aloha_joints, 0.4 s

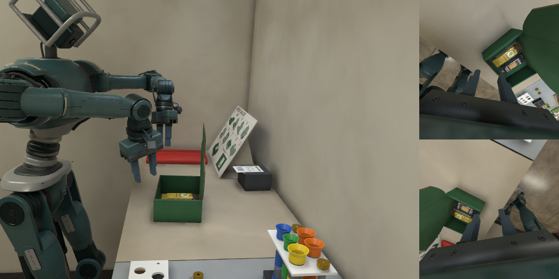R joints 109 68 -113 117 -78 70 -90, 405 -251 1047, 6 26 -96, -70 -68 -22, 42. L joints 89 44 -88 118 -89 76 -62, 399 95 1050, 5 -26 -96, 70 -68 22, 40. Torso joints 473. Base. Camera 617 -1209 1403, -3 97 -24, 100 5 5
[1.547, 0.776, -1.536, 2.063, -1.550, 1.328, -1.076, 0.36, 1.907, 1.192, -1.964, 2.047, -1.355, 1.216, -1.568, 0.38, 0.473, 0.000, 0.000, 0.000]

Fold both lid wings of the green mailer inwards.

[1.545, 0.777, -1.536, 2.058, -1.549, 1.327, -1.083, 0.36, 1.906, 1.186, -1.964, 2.044, -1.354, 1.216, -1.566, 0.38, 0.473, 0.002, 0.000, 0.020]
